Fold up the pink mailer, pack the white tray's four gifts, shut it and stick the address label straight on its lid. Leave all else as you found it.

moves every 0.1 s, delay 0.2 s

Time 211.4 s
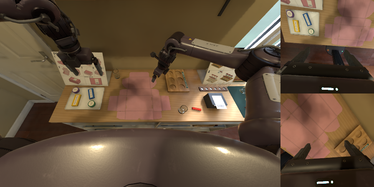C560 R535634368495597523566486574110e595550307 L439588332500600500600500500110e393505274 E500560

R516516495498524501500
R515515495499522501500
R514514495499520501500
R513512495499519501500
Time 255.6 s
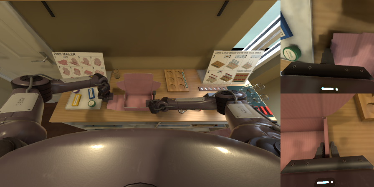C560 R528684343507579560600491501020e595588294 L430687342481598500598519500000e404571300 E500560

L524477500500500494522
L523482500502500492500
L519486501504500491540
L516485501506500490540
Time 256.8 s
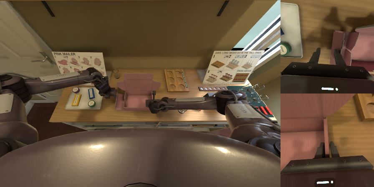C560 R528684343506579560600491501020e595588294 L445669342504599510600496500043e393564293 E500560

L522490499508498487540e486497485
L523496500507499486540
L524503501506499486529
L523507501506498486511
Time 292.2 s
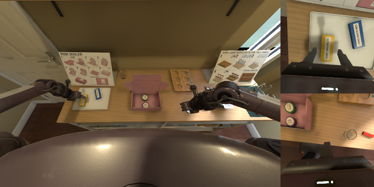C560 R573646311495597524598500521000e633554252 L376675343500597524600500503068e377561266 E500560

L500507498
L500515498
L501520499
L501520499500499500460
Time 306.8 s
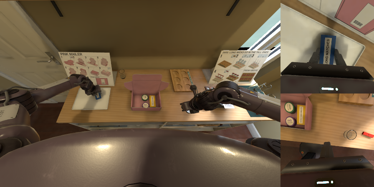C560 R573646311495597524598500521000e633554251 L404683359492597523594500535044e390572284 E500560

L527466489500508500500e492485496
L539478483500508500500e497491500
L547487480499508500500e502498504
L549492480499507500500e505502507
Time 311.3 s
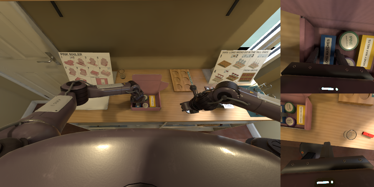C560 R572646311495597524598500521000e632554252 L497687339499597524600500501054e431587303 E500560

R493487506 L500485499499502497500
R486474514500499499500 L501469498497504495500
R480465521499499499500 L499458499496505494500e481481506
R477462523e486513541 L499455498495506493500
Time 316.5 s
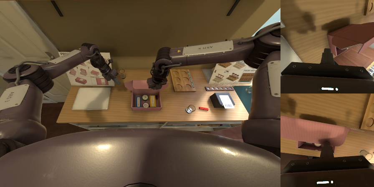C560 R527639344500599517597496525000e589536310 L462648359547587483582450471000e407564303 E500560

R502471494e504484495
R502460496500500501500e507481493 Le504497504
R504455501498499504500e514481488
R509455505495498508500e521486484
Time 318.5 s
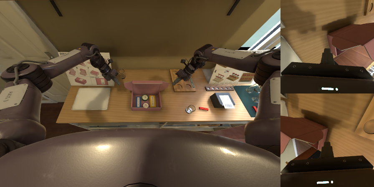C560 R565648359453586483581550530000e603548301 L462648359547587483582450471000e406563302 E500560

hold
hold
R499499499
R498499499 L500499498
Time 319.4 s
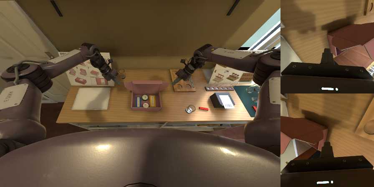C560 R565648359453587483581550530000e603549302 L462647359547587483582450471000e407563303 E500560

R487499499 L514499498
R491499498 L510499498
R492499496 L507499496
R493499492 L506499493
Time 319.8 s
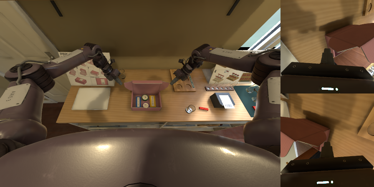C560 R561648359453587483581550530000e602549302 L466647359547587483582450471000e408564303 E500560

R494499485 L505499486
R494499479 L505499479
R491499476 L508499475
R486499476 L513499475
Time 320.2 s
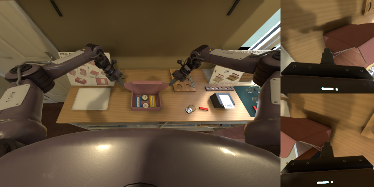C560 R558648356453587483581550529000e604549300 L469647356547587483582450472000e407564302 E500560

R481498479e505498497 L519499478
R479499483500499501500 L521499482
R479500488 L521500488
R478500492 L521501492
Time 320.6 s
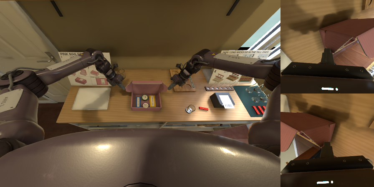C560 R554648347453587483582550529000e610548296 L473647347546587483582451471000e401567298 E500560

R478500496 L522500496
R482499499500501500500 L517500499500499500500e511499508
R503500500500506498500 L497500501500494501500
R524500501500512497500 L475499502500488503500
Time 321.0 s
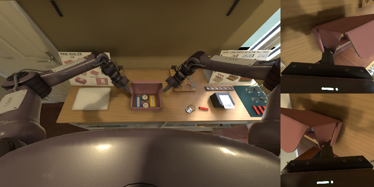C560 R544648344453587483581550530000e609549297 L483647343547587483582450472000e405568300 E500560

R533499503500516497500 L466499503500485504500
R532499506500516496540 L468499506500484504540
R525500514500516496540 L474500514500484504540
R516500523500516496540 L483500523500484504540
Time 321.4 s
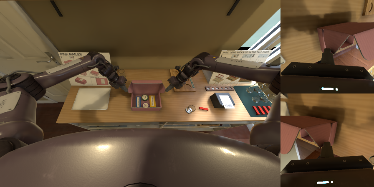C560 R554648345455589491588546514000e616550290 L473648345545589491588454487000e396567293 E500560

R506500529500516496540e490499512 L493500529500484504540
R498499530500516495540 L502499530500484504540
R489495522500516495540 L511495521501484504534
R481491510501515496500 L518492509501485504500
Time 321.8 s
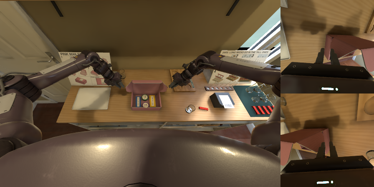C560 R559648356460591502591540492027e613550293 L468648356540592501591460510033e399567296 E500560

R477489499501514496500 L523490499501486504500
R478490493501512497500 L522490494501488503500
R486494495501507499500 L514493495500493502500
R495498498500502500500
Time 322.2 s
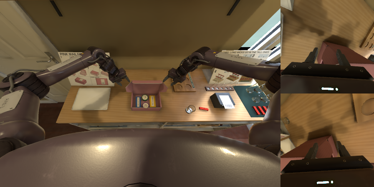C560 R552645360466594509590535473060e612550294 L474645360534594509589465528060e402568298 E500560

hold
hold
hold
hold
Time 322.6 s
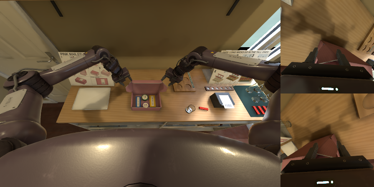C560 R549644360468594512588535468060e611550294 L478644359532594511588466533060e404568299 E500560

R500498497 L499499497
hold
L499500499
L499500499
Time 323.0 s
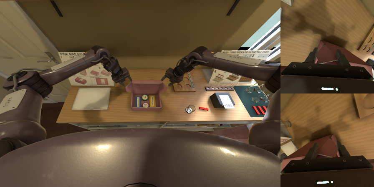C560 R549644359467594512588535468060e612550294 L478644359532594511588466533060e404568299 E500560

hold
hold
R486499497 L513499497e509498507
R474499495 L525499496
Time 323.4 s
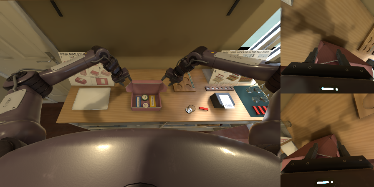C560 R549644360467594512588535468060e612550294 L478644359532594511588466533060e404568299 E500560

R471499495 L528499495
R475500495 L524500494
R479499495e489499509 L520499495
R484499495501500500500 L516499495501500499500
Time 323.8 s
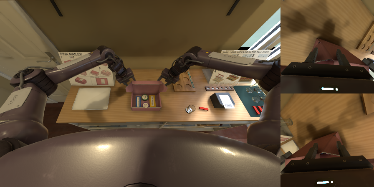C560 R540644358467594512588535468060e609551297 L486644358532594511588466533060e408568302 E500560

R489500495502500500500 L510500495502500499500
R492502492503500501500 L506502492503500499500
R495505485505500501500 L503506485505500499500
R497509478508500501500 L502509477508500499500
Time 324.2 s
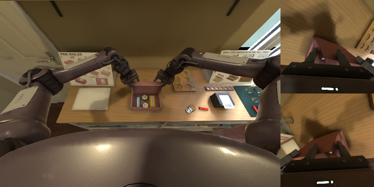C560 R534644356469594513589534468061e607551299 L493644356531594513588466533061e411570303 E500560

R498512474510500501500 L502511474510500499500
R498514474510500501500 L502513474510500499500
R498516475510500501500 L501516475510500499500
R499518478510499501500 L501518477510500499500e487509485
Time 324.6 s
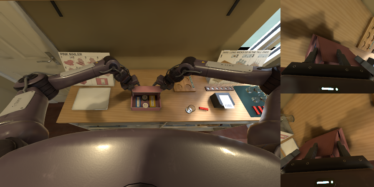C560 R534648348469592524589537473061e613555292 L493648348531592524588463528061e404574297 E500560

R499519481509499501500 L501519481509501499500
R499520484509500501500e504511492 L501520484509501499500
R499519486508500501500 L500519487508500499500
R499517489507500500500 L500516489507500499500
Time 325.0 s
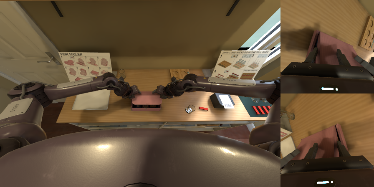C560 R533656340468587537589541479061e617559287 L493656340531587537588459522061e399579291 E500560

R499510493 L500510494
R500503496 L499503496
R506499496 L493499496
R513495494499500501500 L487495494499500500500
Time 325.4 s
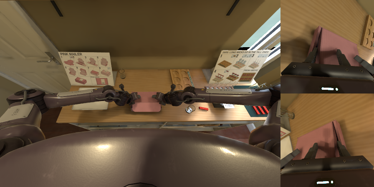C560 R533662336468584544589543482061e618562285 L493662336532584544588457519061e398581288 E500560

R515478500496500500500 L486477500496500500500e491485500
R513460508494499499500 L487459508495501500500e494478506
R509454511494495498500 L490453512497506502500e496476509
R505458510494490496500 L494456510501511504500e498478509
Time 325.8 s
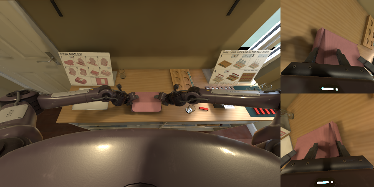C560 R538658336468585542588543481060e621559281 L489658335532585542588457520060e394577287 E500560

R500462511494486495500 L500456506503514505500
R495469514494485495460 L507458500504516506460
R487487521494485494460 L521468489505516506460
R478505527495484494460e463494544 L533479480505516506460
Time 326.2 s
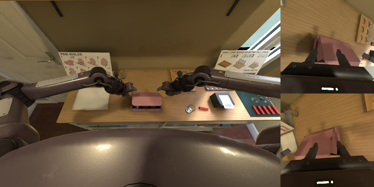C560 R540640341467590530592537490060e622550282 L487638340534587537592461507060e393568290 E500560

R473516531495484495500e454498547 L541489478505516506500
R472521532495485495500 L544498480504516506500
R473527528495485494460 L539505485503514505460e536501523
R474531523495485494466 L530507489503510503465
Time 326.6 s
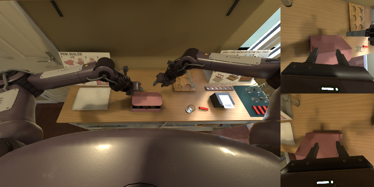C560 R530641354470595512595529512041e602547303 L503628332535587535593472478042e407565303 E500560

R476535514495485495500 L516503493502506501500
R480539507495485495500
R485536503497488496500 L499499498
R488528502498491497500
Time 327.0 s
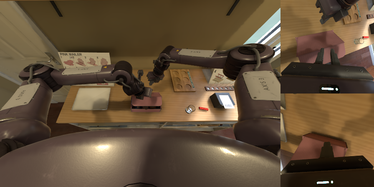C560 R520654362475597499593524530000e582552312 L513631328535588533591477465019e414566306 E500560

R495515501499495498500
hold
hold
hold
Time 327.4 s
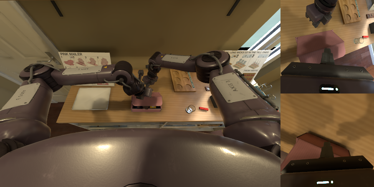C560 R515667364481598491588521542000e566560315 L514631328536588533591476465000e415566306 E500560

hold
hold
hold
R500499499 L500500500
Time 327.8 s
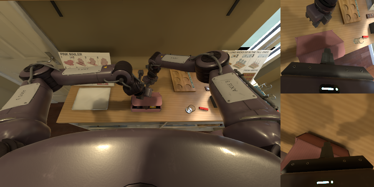C560 R515666364481598491588521542000e565560315 L513631328536588533591476465000e414566306 E500560

hold
hold
hold
R501509489 L501508492
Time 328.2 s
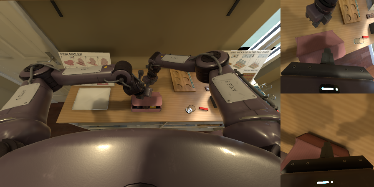C560 R515666364481598491588521542000e565560315 L513631328536588532591476465000e415566306 E500560

R501518482 L501516485
R501521484e498510499 L501519483
R501518491 L500518484501500501500
R500510495 L499518489
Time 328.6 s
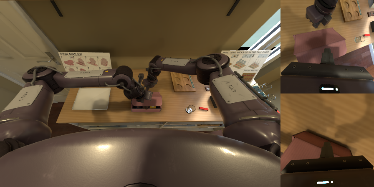C560 R516673359481598491589521542000e567563314 L514636324536588532591476465000e414570305 E500560

R500503497 L500516495
L500517498
L500517499e498505497
L500515500e498504498
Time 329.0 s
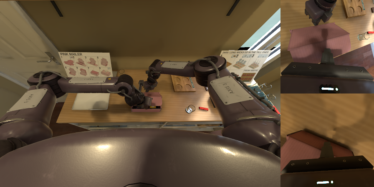C560 R516676358481598491588521542000e566564314 L514644321535588533591477465000e415574303 E500560

L500512502e499503499
L500511502
L500511503
L500515501
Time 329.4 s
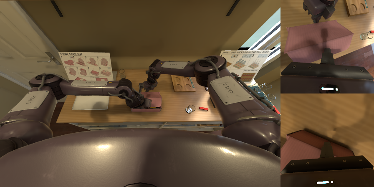C560 R516676359481598491589521542000e566564314 L514650322535588533591477465000e414575303 E500560

L500520499
L499520497
L499518496
L499518495
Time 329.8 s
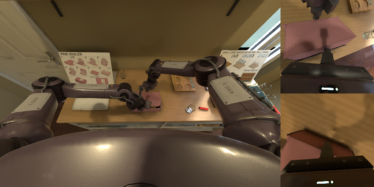C560 R516676359481598492589521542000e566564314 L514656321535588533591477465000e414578302 E500560

L500519495e502506498
L499520494e503505499
L500517493
L501508488
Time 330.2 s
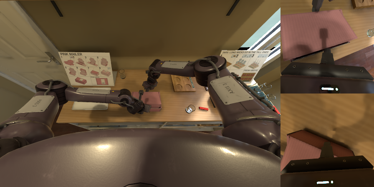C560 R516676359481598492589521542000e566564314 L514665318535588533591477465000e415582300 E500560

L502496482
L502478485
L500465495e497490504
L500465508e499486508
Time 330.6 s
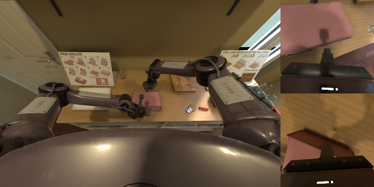C560 R516676358481598491588521542000e567564314 L514666312535588533591477465000e415583298 E500560

L501472515
L501484511
L500494504
hold
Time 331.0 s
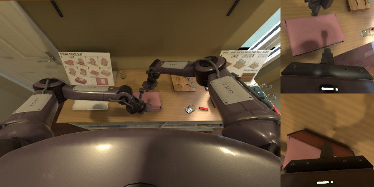C560 R516676358481598491588521542000e566564314 L514652316535588533591477465000e414579301 E500560

hold
L501505511
L502512521
L502520517
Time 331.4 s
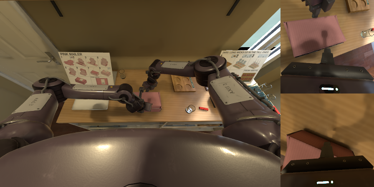C560 R516676358481598491589521542000e567564314 L514653319535588533591477465000e414579301 E500560

L500526506e502506498
L499527500e502506498
L499524498e503507497
L499520498e503507497
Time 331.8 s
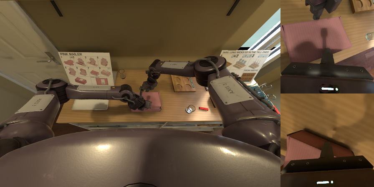C560 R516676358481598491588521542000e566564314 L515663323535588533591477465000e416581300 E500560

L500515499e503505499
L500509499
hold
hold
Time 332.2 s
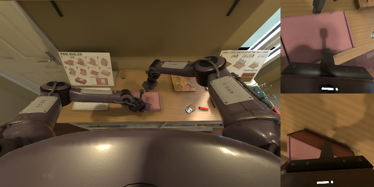C560 R516676358481598491588521542000e566564314 L515670324535588533591477465000e416583300 E500560

R501483501502498497500 L501488501499499502500
R503466503505496495500 L500474503498497503500
R511456501507495493500 L491466504498496505500e502488508
R521455495508494491500 L477467504497495507532e497484507
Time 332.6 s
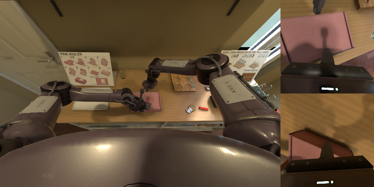C560 R516671359484598493588518544000e567562314 L515666324533589532591478466000e417583300 E500560

R533462488508493491500 L463477503497495507500e486484501
R542472481507493491500 L453489501497495507500
R547478478507494491500e535475487 L450494500497495506500
R548481478507494492527e537478483 L449494501497495506500
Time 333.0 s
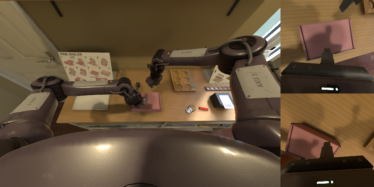C560 R527654356496600504585501553000e578547314 L503655325523593530595485473000e414577302 E500560

R550487478507494492500e539492480 L449495500497496506500
R552492479507494492500e539497477 L450496499497496506500
R552498480507494492500e539505474 L452496499497496506500
R552501481508494491500e538511471 L455495500498496506500
